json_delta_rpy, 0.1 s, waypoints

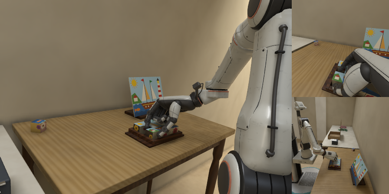R 483 -165 53, 10 53 -84, 99 0 12, 30, tips 21 31 177, 22 102 178, 9 62 104, -14 57 92, -31 56 83. Base. Camera -23 416 349, 69 -70 -21, -69 -71 11

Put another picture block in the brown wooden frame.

{"arm": {"position": {"x": -1.0, "y": -0.3, "z": 4.5}, "rotation": {"roll": 0.2, "pitch": -8.8, "yaw": 0.0}, "thumb": {"thumb_x": 0.2, "thumb_y": 0.0, "thumb_z": 0.0}, "index": {"index_x": -0.2, "index_y": -0.4, "index_z": 0.0}, "middle": {"middle_x": 0.2, "middle_y": 0.6, "middle_z": 1.1}, "ring": {"ring_x": 0.0, "ring_y": 0.0, "ring_z": 1.6}, "little": {"little_x": 0.4, "little_y": 0.1, "little_z": 0.1}}, "base": {"forward": 0.3, "left": -0.3, "turn_left": 0.0}}
